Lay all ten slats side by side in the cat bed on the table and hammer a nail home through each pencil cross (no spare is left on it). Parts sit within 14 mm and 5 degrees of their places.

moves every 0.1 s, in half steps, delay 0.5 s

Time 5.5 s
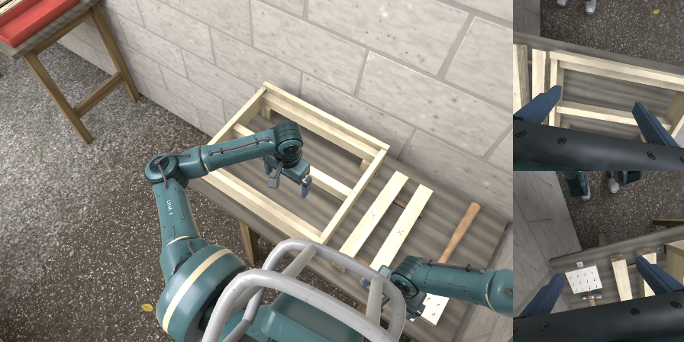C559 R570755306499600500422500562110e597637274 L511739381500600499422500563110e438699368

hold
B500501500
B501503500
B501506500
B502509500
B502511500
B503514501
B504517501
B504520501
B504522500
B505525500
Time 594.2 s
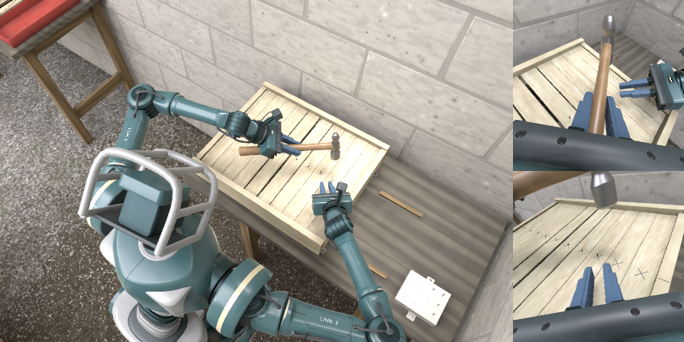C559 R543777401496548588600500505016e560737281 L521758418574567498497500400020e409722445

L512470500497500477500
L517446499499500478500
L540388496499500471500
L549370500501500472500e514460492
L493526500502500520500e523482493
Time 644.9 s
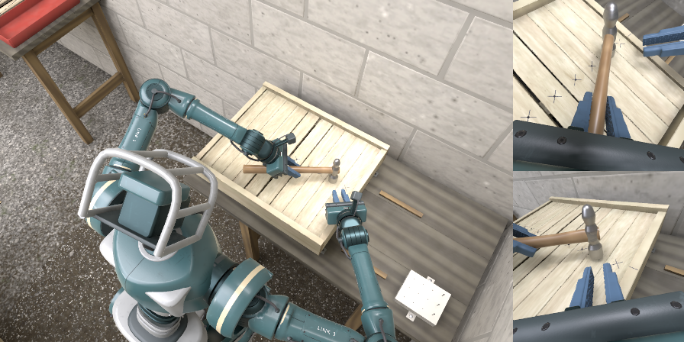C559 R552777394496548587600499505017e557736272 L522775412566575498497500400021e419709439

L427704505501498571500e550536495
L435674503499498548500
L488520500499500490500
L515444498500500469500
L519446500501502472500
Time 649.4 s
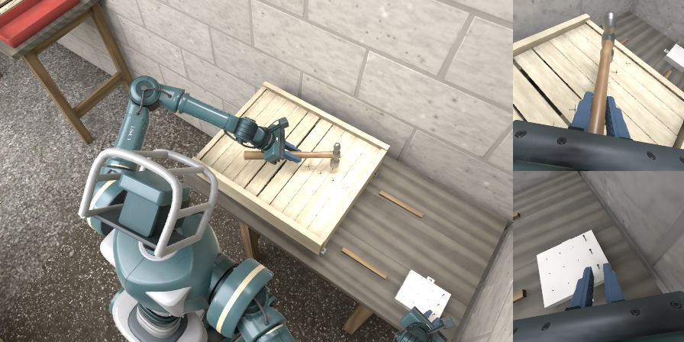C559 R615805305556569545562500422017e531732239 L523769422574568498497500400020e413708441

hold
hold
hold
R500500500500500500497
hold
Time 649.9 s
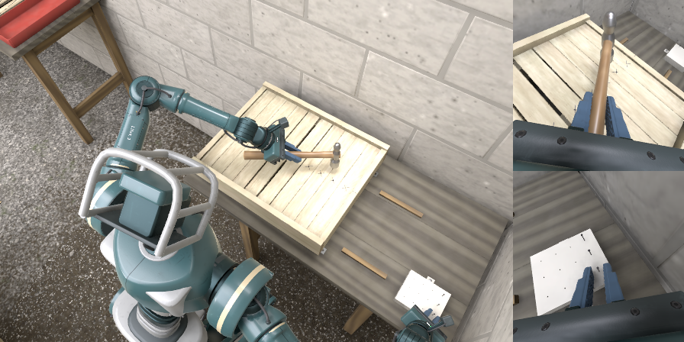C559 R617809307557569544562500421017e535733242 L523769422574568498497500400020e413708441

R500500500500500500497
hold
R500500500500500500497
hold
R500500500500500500497
hold
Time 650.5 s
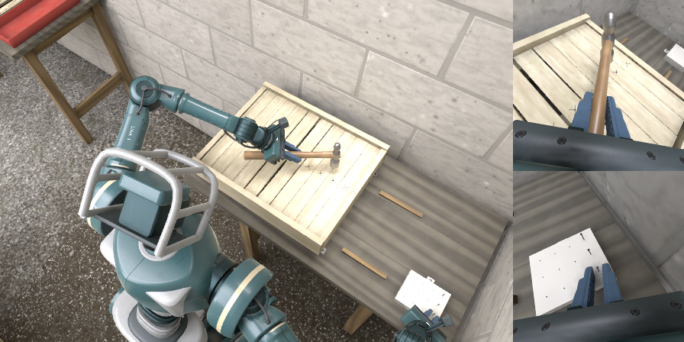C559 R617809307557569544562500421010e535733242 L523769422574568498497500400020e413708441

hold
hold
hold
R498500499500500500508
L513494494499500497500
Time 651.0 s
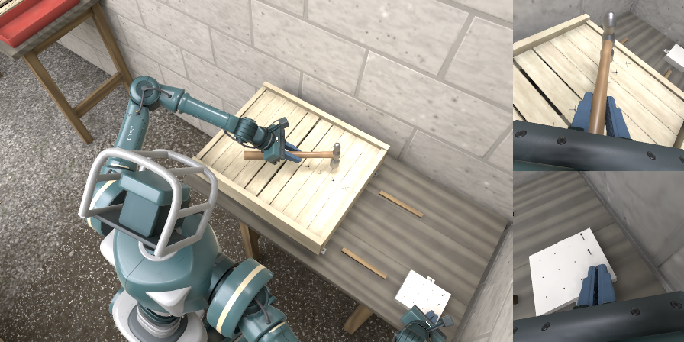C559 R617809307557569544562500421002e535733242 L523769422574568498497500400020e413708441

L533488485498500499500
L550484476500500500500
L553482474
R500494500 L540486480501500498500
R500484500 L520490491
R500466500 L504494500499500497500
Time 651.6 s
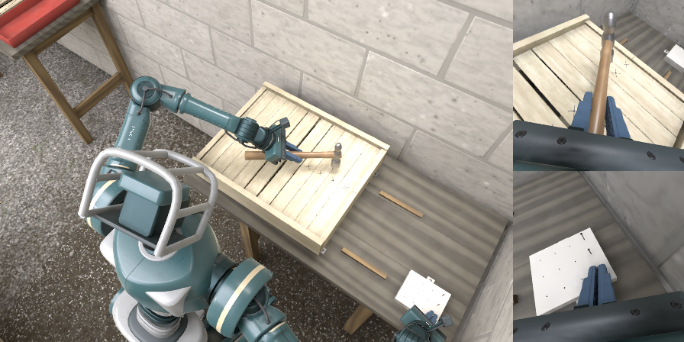C559 R616809307557569544562500421003e535733242 L526768421573568497497500400020e416708440

R499448502
R489438519500496500500
R472438551503486499500 L500496500
R456446576505478499500e498502499
R449458588505474499500e505508503
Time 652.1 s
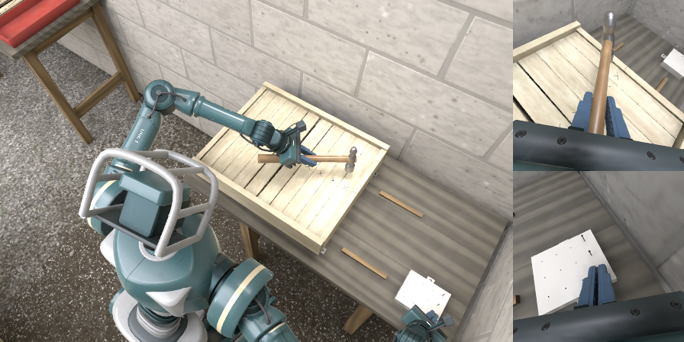C559 R617806307557569544562500421003e534732241 L534766416572569498497500400020e424708437

R447464592505472499500
R447466592507472497500
R444466592507474497500
R444466592505474499500
R444466592505472499500
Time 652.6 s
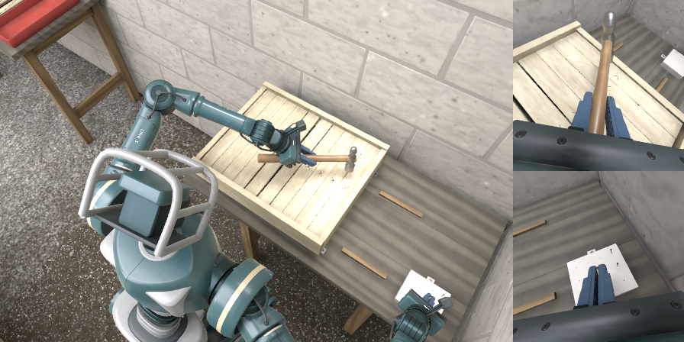C559 R609792321551568553572501430003e532732240 L534766417572569498497500400020e424708437

R445466591505472499500
R445466591505474499500
R444466592505472499500
R445470591507472497500
R442476591507472497500
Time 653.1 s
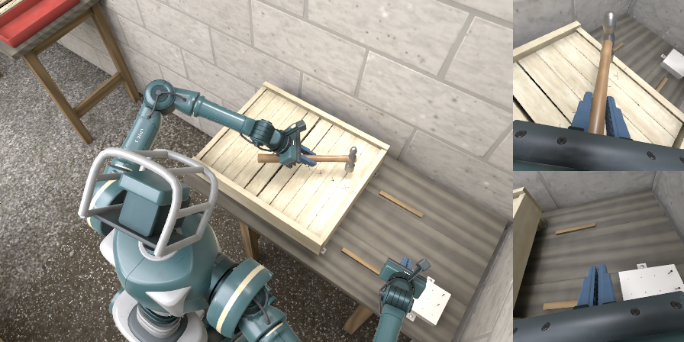C559 R594783346537564567587503450003e538732245 L534766417572569498497500400020e424708437

R442482591505472499500
R441490593505472499500
R443496594505474499500 L500496500
R442504591505474499500e539504575
R446510584505476499500e531502573
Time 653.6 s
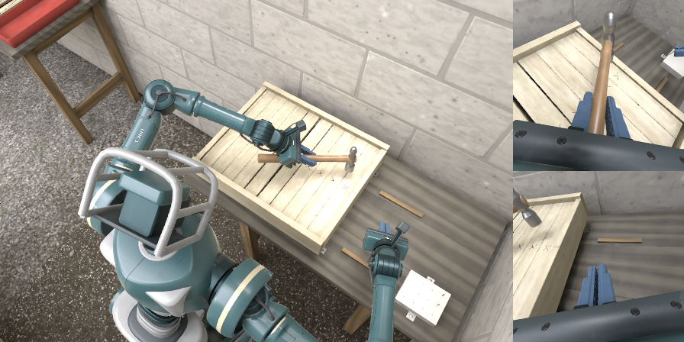C559 R580775370520560578596503473003e548734256 L534766417572569498497500400020e424708437

R454512572507478497500e523504566
R467520550504484498500
R483530527
R494528510
R499516502
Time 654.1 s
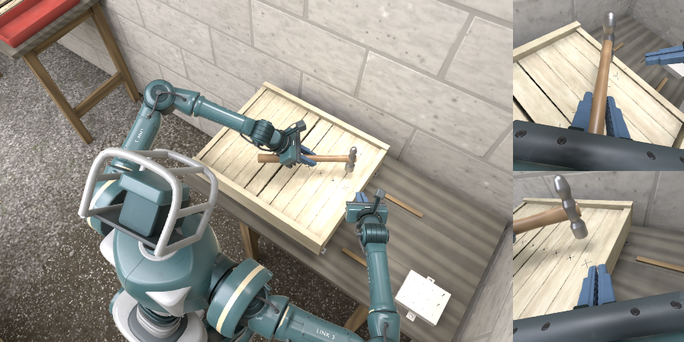C559 R565775395500556583600502498003e558735275 L534766416572569498497500400020e424708437

hold
hold
hold
R498506499
R498512499
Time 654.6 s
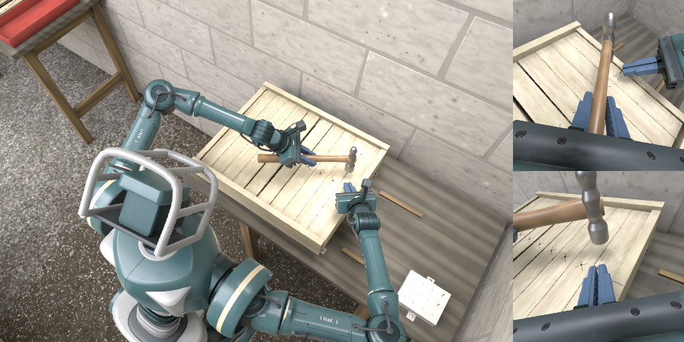C559 R561781402495555584600501505003e560737282 L534766416572569498497500400020e424708437

R499514502
R502510501
R500510500
R498510499
R498512499
R498516499
R500518500497500501508
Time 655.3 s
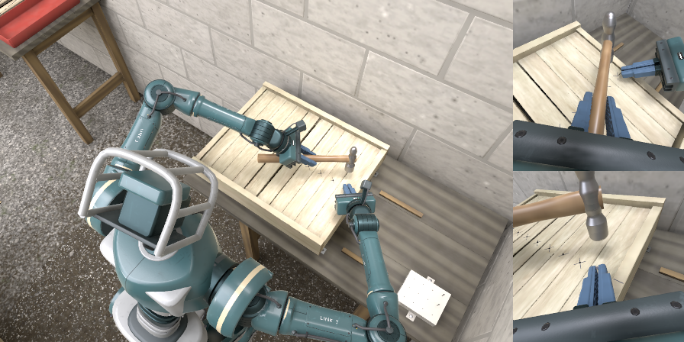C559 R561783402495555584600502505003e560738283 L534766416572569498497500400020e424708437

R500518500
R500510500499500502508
hold
hold
hold
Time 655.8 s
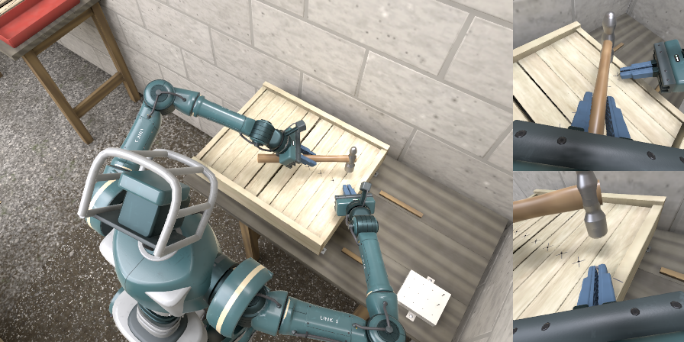C559 R561784402495554584600501505003e560739283 L534766416572569498497500400020e424708437

hold
R498506499497500501492
R498504499496500500500
R500504500488500500500
R499502502482500499500
R499502502479500499500
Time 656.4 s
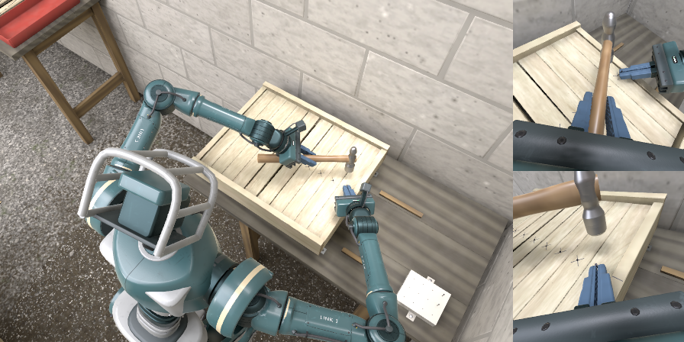C559 R561785402495553584600502505001e560739283 L534766416572569498497500400020e424708437

R499502502479500499500
R500504500
R500506500
hold
hold
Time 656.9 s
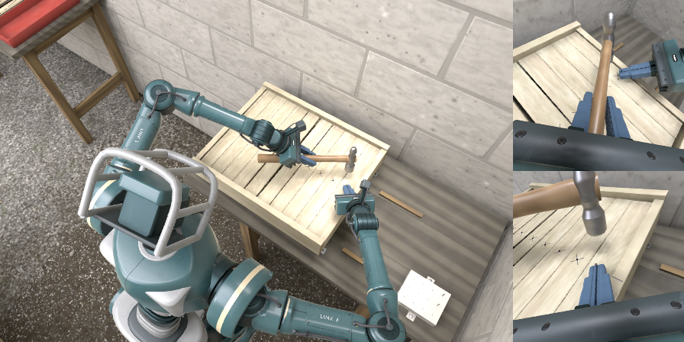C559 R561785402496560580600501505000e561737285 L534766416572569498497500400020e424708437

L501492463521500496500
R498506499497500501500 L505482430537500497500
L511462436528502496500e534446453
L506462478509502496500e510468476
L482532506
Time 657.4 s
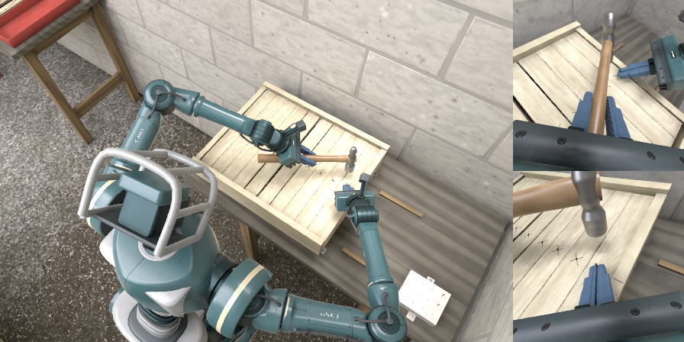C559 R561785403496565575600501505000e561737287 L534766416572569498497500400020e424708437

L462602505
R500506500 L471578501
L501490498500500500500
L527422498e507440465
L534404497502500501500
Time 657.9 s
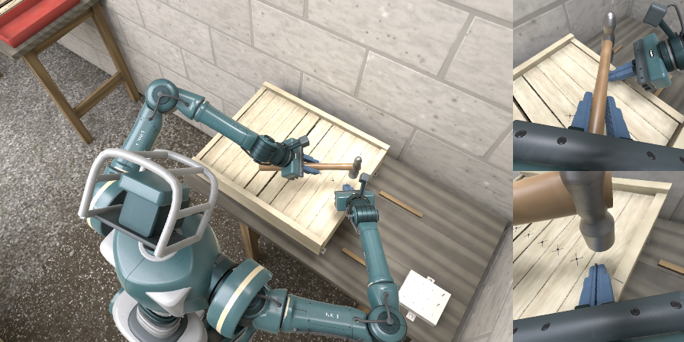C559 R560785402496566575600502505000e561737287 L534763407573567510497518402021e429699430

L506490501
L467596504
L470582503
L498494499e500490496
L527420498
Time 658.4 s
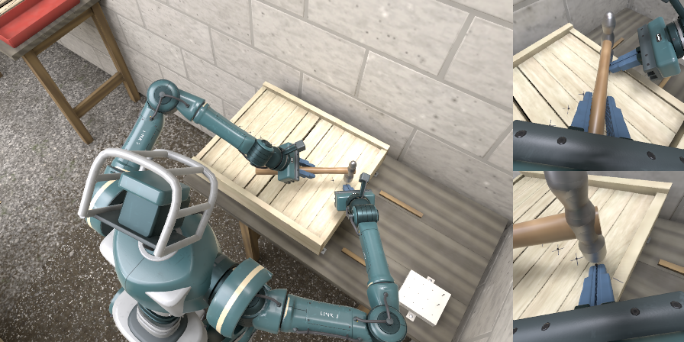C559 R561785402495566575600502505001e561737287 L535761407572569510496518402021e430697428

L536400498
L504490500
L466600503e499556532
L468588502
L497502505496500500500
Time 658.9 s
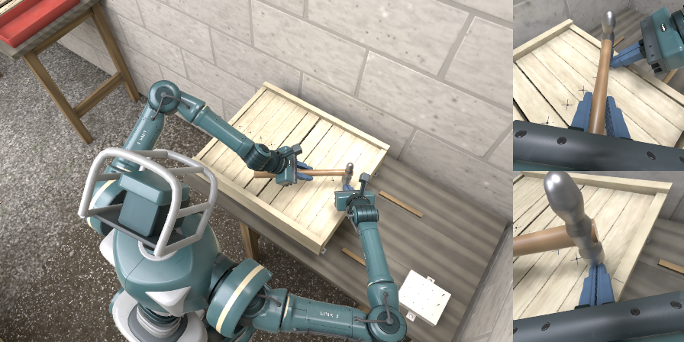C559 R561785402495566575600502505001e561737287 L532767407572569510496518402021e430699429

L514462532481502505500e482486503
L520456564468500502500e466524529
L516466561472498497500e469542535
hold
hold
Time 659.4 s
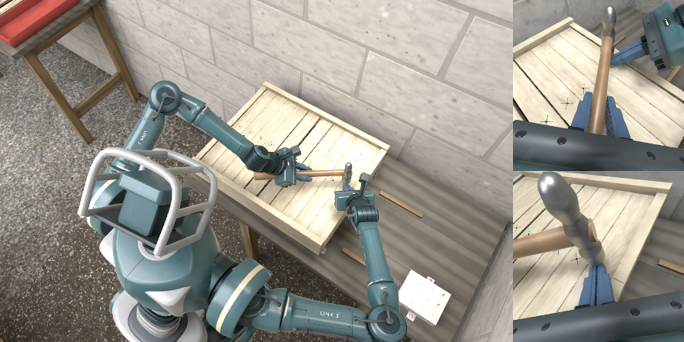C559 R561785402495566575600502505001e561737287 L531772407573568509497517401021e429702431

L501496498
L501496498502500497500
L503494469516500496500
L506488433534500495500
L511464436531502495500
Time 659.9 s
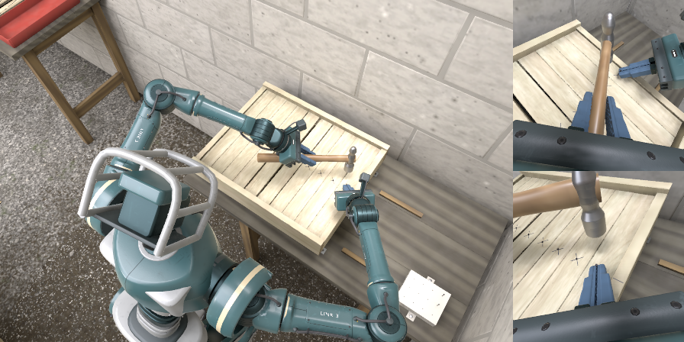C559 R561785402495566575600502505001e561737287 L534766416571570497497500400020e425706436

L513446471
L492510502502500497500
L464604506
L464600502e498554529
L492516502498500499500
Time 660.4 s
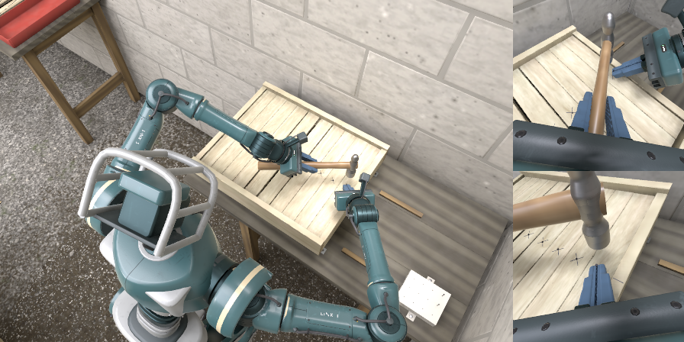C559 R561785402495566575600502505001e561737287 L535763406572569510497517402020e430698429

L512462526486502503500e485480498
L522452560468500502500e468514522
L517462564468498499500e469536532
L510476534
hold
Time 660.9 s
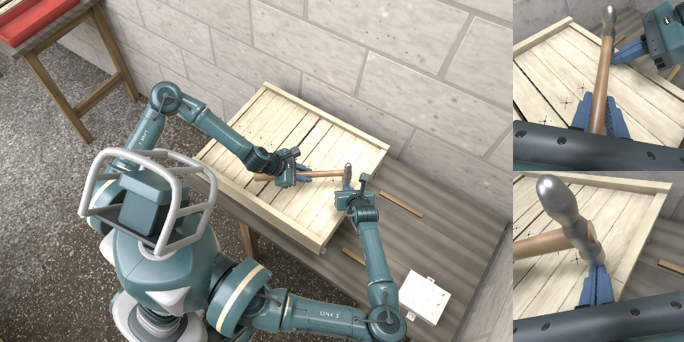C559 R560785402495566575600502505000e561737287 L531773407573567510497518402021e430704432

L502496501
L502498501
hold
R500504500 L502498501500500496500
R500500500500500500516
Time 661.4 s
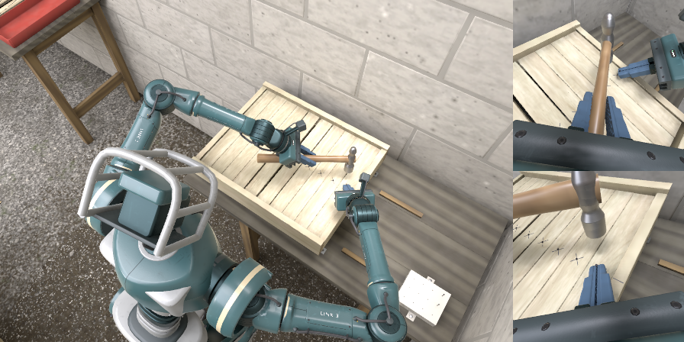C559 R561785402495566575600502505000e561737287 L534766416572570498497500400020e424707436

hold
R500496500500500500500
hold
hold
R499496490 L500496500
R499490474
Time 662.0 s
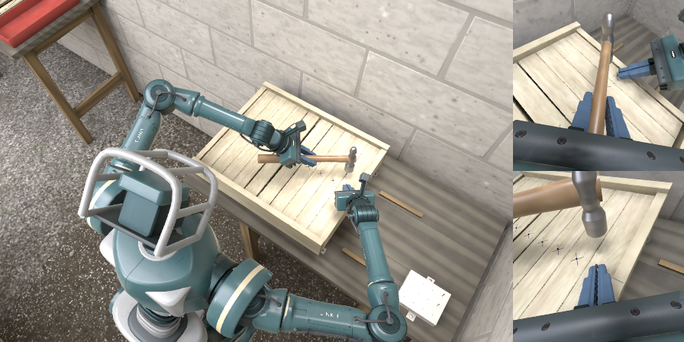C559 R561785403495566575600502505011e561737287 L534766416572569498497500400020e424707436

R503482457510500499500
R508476444522500499500
R505472445528500501500
R504472451528500501500
R503480464520500498500
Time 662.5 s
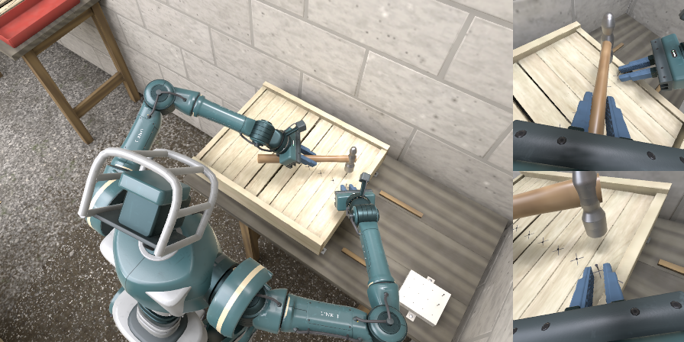C559 R560784401495566575600502505016e561736285 L534766416572569498497500400020e424707436

R503490483 L500496500
hold
hold
L501496491502500497500
L502494447519500495500
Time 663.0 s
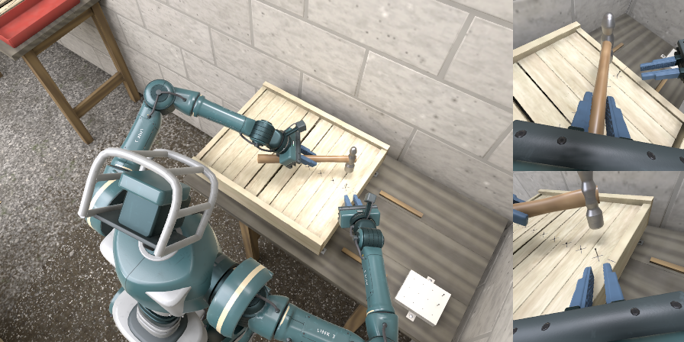C559 R562778388496550586600500505017e554736267 L534766416572569498497500400020e424707436

L507482404535500493500
L521434408528504482500
L525412455511506478500
L488518509502498513500e507490488
L445642532500490547500e527520493
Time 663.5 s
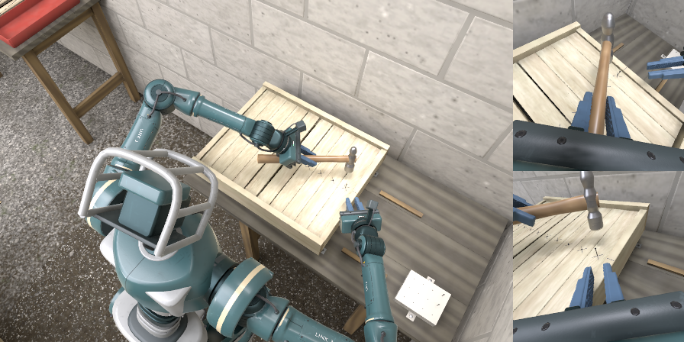C559 R562777387496549587600499505017e554736266 L534766415572569500497502400020e426705434

L455624524500492531500
L491518504500502488500
L506470494500504477500
L515456490499504478500
L535410481500504477500e493474489
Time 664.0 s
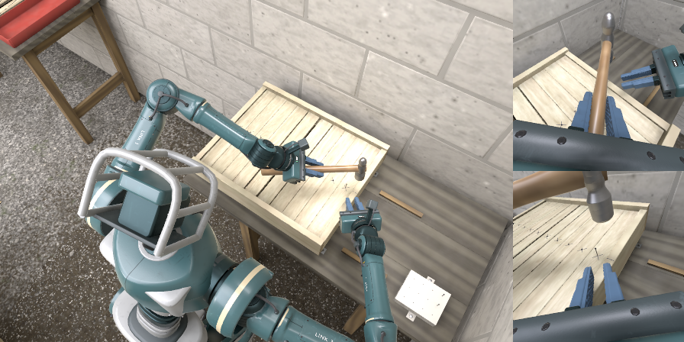C559 R562777387496549587600499505017e554736266 L534764403570570511497518402021e433700428

L544378478500504477500e496454476
L501494498500498512500e511480481
L450632528500492547500
L455624529500494531500
L490518505500502488500
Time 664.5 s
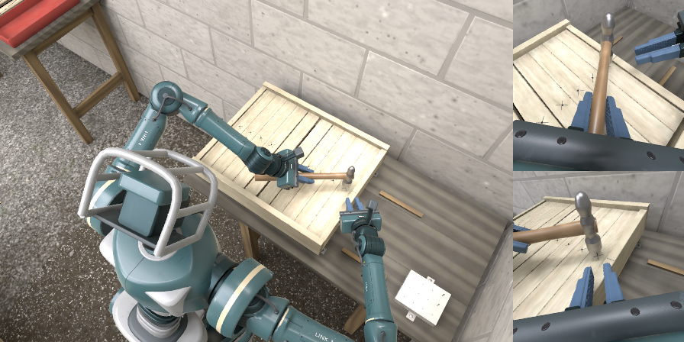C559 R562777387496549587600500505017e554736266 L533768403574567510497518402021e431700430

L507470492500504477500
L512466500497502482500e487496506
L513472541481502493500e473502517
L515468584467500496500e452538544
R499500502 L511472579471498494500e457550544
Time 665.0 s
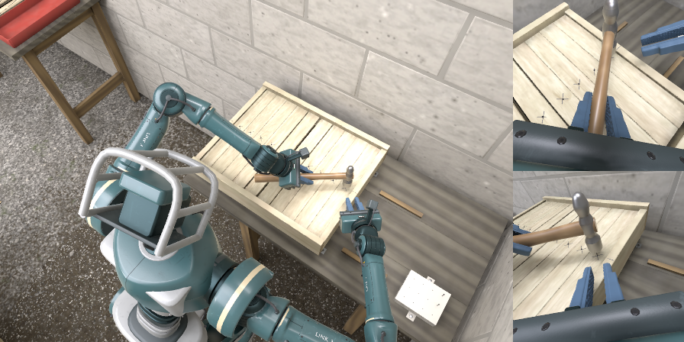C559 R562777387496549587600500505017e554736266 L531774405566574511497518402021e432702429

L505486538487498494500e479532523
L502490504
hold
L499496497
L501496463
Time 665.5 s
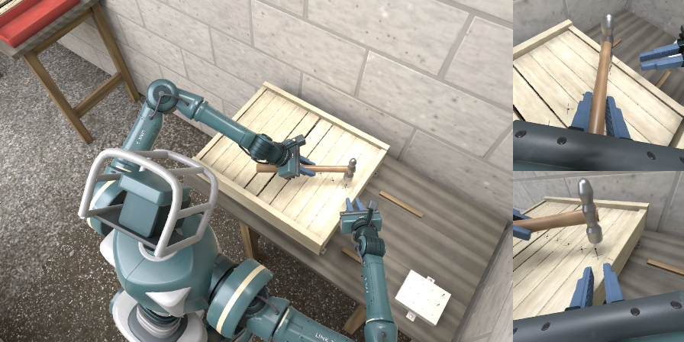C559 R562777387496549587600499505017e554736266 L534767414572569499496502400020e424707436

L506488421500500496500
L526428427500502481500
L544368466500502469500e503462480
L500490500499500509500e510486487
L432688503501500568500e543542495
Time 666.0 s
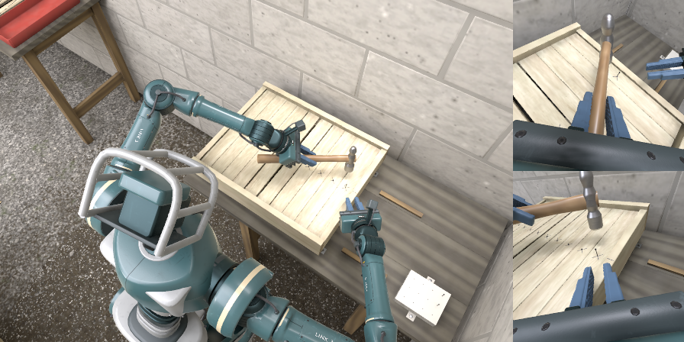C559 R562777387496549587600499505017e554736266 L534766416573569498497500400020e425707436

L433688502500500561500e539548501
L487524499500502507500e502504501
L514440497501502475500
L514452499500500469500
L512468500497500475500
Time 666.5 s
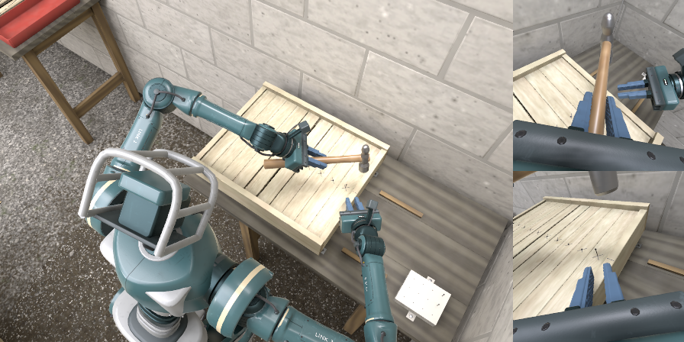C559 R562777387496549587600499505017e554736266 L536760405571570498497500400021e431705432

L514454499499500478500
L532404498501500472500e489478495
L548364499499500467500e493466489
L504498500499500509500e512494491
L434696504501500568500
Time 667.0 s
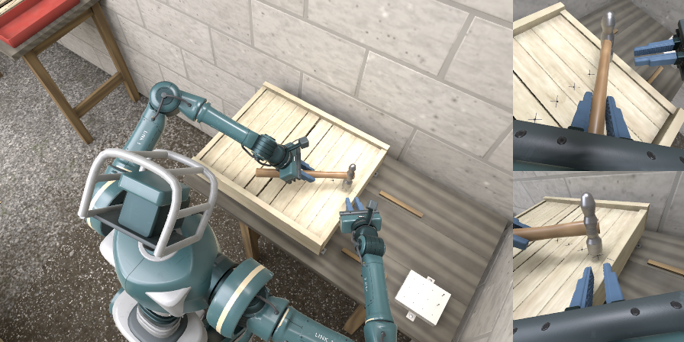C559 R562777387496549587600500505017e554736266 L533769405569572498497500400021e428705434

L432690503500500561500
L485524498500502507500
L514438497501500475500
L515452498500500469500e481486505
L512472500498502476500e486492503
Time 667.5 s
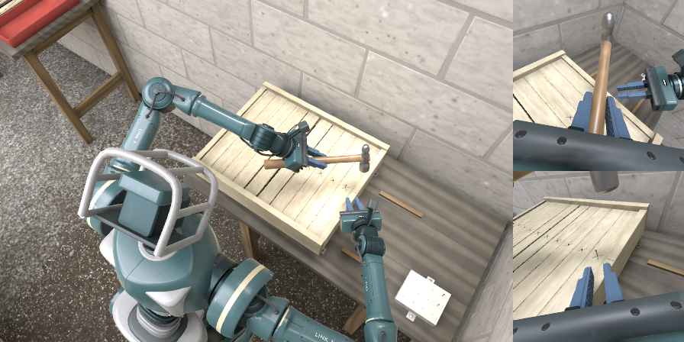C559 R562777387496549587600499505017e554736266 L536761404572569498497500400021e430705432

L514454499499502478500
L532404498499500474500
L549364497499500467500e492472490
L503496502499500509500e513492489
L434692504502500567500
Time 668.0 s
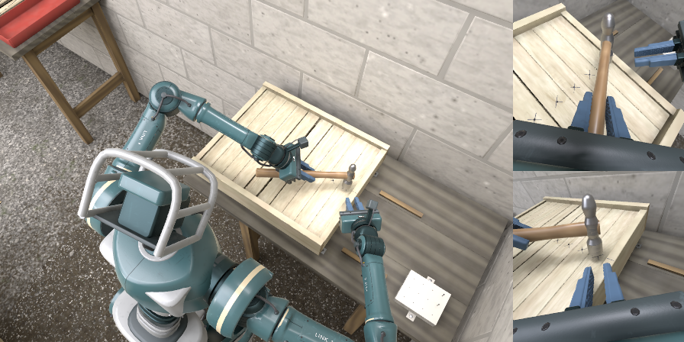C559 R562777387496549587600500505017e554736266 L533770405570572498497500400021e428704433

L432688503500500561500
L485524498500500507500
L514440497501500475500
L515454498500500469500e481486505
L512470500498502476500e485494505
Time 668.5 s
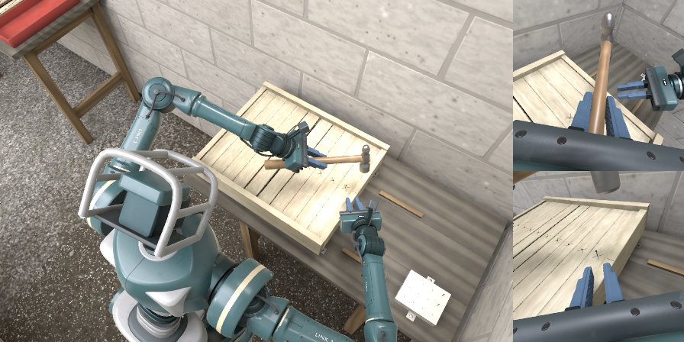C559 R562777387496549587600499505017e554736266 L536761404572569498497500400021e430704432

L514454499498502480500
L532402498499500474500
L549362497500500465500e490470489
L504496500500500507500e512488488
L434696504501500568500
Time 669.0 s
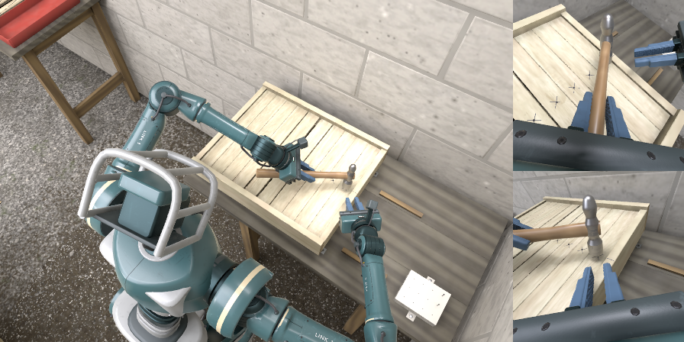C559 R562777387496549587600500505017e554736266 L533770405571571498497500400021e428704433

L431694505
L480534497500500500500
L514440497501500468500
L521440496500502469500
L514458499498502480500e486492503
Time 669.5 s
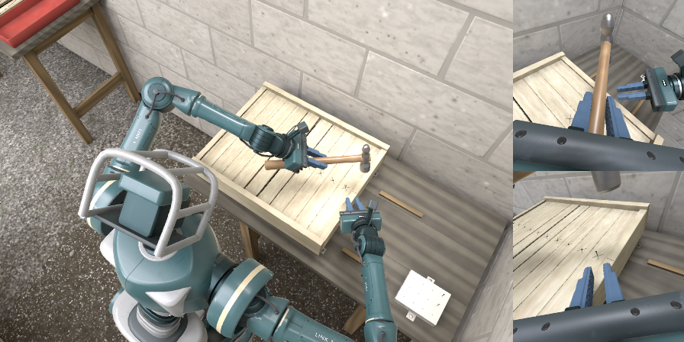C559 R562777387496549587600499505017e554736266 L536761404573568498497500400021e431703431

L502462501499500486500e482488503
L496472500499500490500e486492503
L497486501e493500503
Le498504503
hold
